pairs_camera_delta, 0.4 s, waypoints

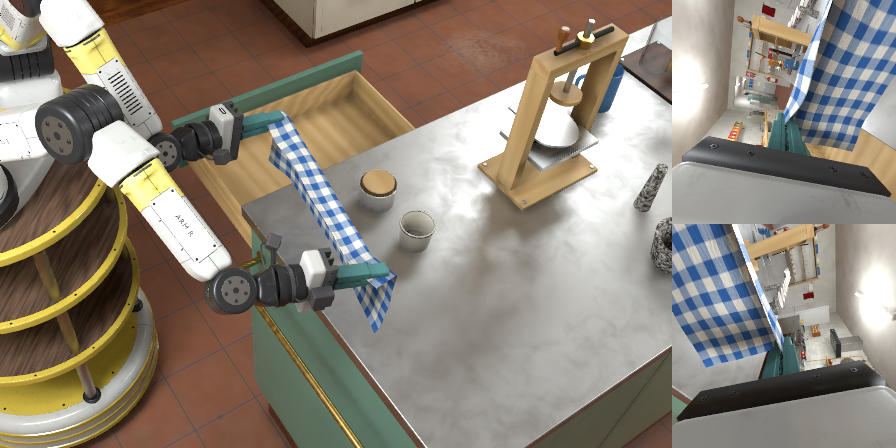R 74 82 1338, 92 -9 37, 22 -67 -71, 2. L -120 -209 1569, 79 -30 53, -20 70 68, 2. Camera 2163, 6 -64 -77

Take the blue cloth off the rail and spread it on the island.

R: position x=+0 y=+0 z=+0 grip=-2 | L: position x=+0 y=-1 z=+0 grip=-2
